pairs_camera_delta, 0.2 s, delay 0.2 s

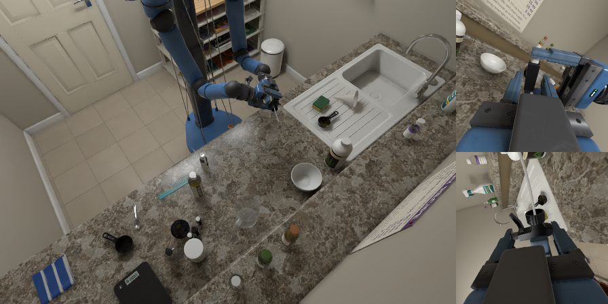R 220 -244 1224, 88 15 44, -45 51 73, 77. L 215 -242 1236, 12 84 -52, -88 -15 -44, 42. Base. Camera 1215, -4 -52 -86

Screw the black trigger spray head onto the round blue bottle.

R: position x=+0 y=+0 z=+0 grip=-2 | L: position x=+0 y=+1 z=-1 | base forward=+0 left=+0 turn_left=+0.0
